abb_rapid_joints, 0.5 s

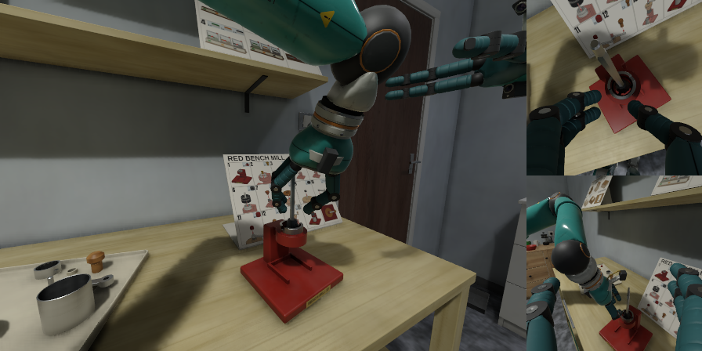R joints 48 45 9 91 121 -83 42, 489 -193 385, 11 99 -7, 99 -10 6, 126, tips 0 -75 146, 12 74 147, -12 74 147. L joints 122 22 -103 86 -93 77 2, 518 -23 179, 45 25 -86, 12 -97 -22, 31, tips 0 25 145, 12 -23 146, -12 -24 147. Torso joints 480. Base. Camera 200 9 275, 99 9 -14, 9 -100 0
T_ROB_R: MoveAbsJ [48.1,45.1,9.0,90.5,121.3,-82.6,42.0], vmax, fine, tool0;
T_ROB_R: g_MoveTo 126.1;
T_ROB_R: Set_thumb [0.0,-74.9,145.6];
T_ROB_R: Set_index [11.5,73.6,146.7];
T_ROB_R: Set_middle [-11.5,73.6,146.7];
T_ROB_L: MoveAbsJ [121.6,21.8,-102.9,85.6,-92.9,77.2,1.9], vmax, fine, tool0;
T_ROB_L: g_MoveTo 31.0;
T_ROB_L: Set_thumb [0.0,24.6,145.2];
T_ROB_L: Set_index [11.5,-23.2,146.4];
T_ROB_L: Set_middle [-11.5,-23.8,146.8];
Set_torso [479.9];
Set_base [0.0,0.0,0.0];

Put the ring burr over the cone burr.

T_ROB_L: MoveAbsJ [120.8,31.5,-105.3,95.0,-95.4,76.4,6.5], vmax, fine, tool0;
T_ROB_L: g_MoveTo 42.7;
T_ROB_L: Set_thumb [0.0,30.6,145.2];
T_ROB_L: Set_index [11.5,-29.2,146.4];
T_ROB_L: Set_middle [-11.5,-29.8,146.8];
